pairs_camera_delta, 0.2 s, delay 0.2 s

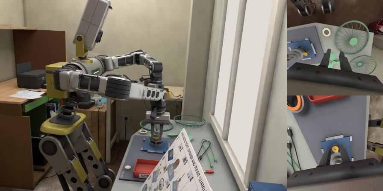R 62 199 1222, -4 97 25, -100 -6 6, 28. L 64 44 1470, -4 97 25, 48 -20 86, 28. Base. Camera 579, 4 -97 -25

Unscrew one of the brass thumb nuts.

R: position x=+0 y=+1 z=+0 rotation rx=+0.9 ry=-18.9 rz=-4.8 grip=-14 | L: position x=+0 y=+0 z=+0 | base forward=+0 left=+0 turn_left=+0.0
